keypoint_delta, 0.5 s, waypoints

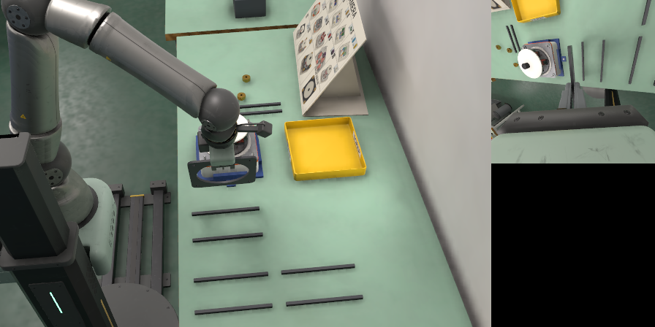R -75 877 818, -3 94 34, 9 34 -94, 4. Base. Camera 1912, -2 74 68, 100 3 0

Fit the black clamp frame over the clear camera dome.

R508532546490407601488422624 B500500500
